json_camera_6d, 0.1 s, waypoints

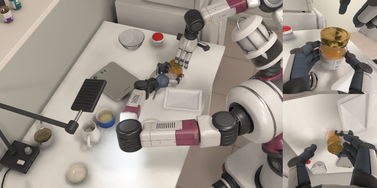R 204 -169 1692, -6 58 82, -43 72 -54, 72, tips 0 -46 145, 23 44 147, 0 44 146, -23 44 147. L 157 -109 1767, 67 -40 62, 73 50 -46, 61, tips 0 46 144, 23 -32 147, 0 -32 147, -23 -33 147. Camera 1379, -7 -63 -77
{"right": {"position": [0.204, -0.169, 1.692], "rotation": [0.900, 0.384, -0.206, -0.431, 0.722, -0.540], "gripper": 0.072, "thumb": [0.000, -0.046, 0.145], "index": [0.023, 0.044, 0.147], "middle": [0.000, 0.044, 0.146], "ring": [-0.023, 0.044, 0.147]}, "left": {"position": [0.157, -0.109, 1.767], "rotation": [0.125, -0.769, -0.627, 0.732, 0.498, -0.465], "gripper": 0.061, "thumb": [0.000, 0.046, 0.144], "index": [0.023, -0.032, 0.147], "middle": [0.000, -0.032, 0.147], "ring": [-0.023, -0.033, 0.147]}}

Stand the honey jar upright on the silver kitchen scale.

{"right": {"position": [0.226, -0.176, 1.682], "rotation": [0.931, 0.358, -0.070, -0.336, 0.764, -0.551], "gripper": 0.072, "thumb": [0.000, -0.046, 0.145], "index": [0.023, 0.045, 0.147], "middle": [0.000, 0.044, 0.146], "ring": [-0.023, 0.045, 0.146]}, "left": {"position": [0.116, -0.123, 1.747], "rotation": [0.107, -0.785, -0.610, 0.794, 0.437, -0.423], "gripper": 0.047, "thumb": [0.000, 0.008, 0.135], "index": [0.023, -0.011, 0.141], "middle": [0.000, -0.011, 0.141], "ring": [-0.023, -0.011, 0.141]}}
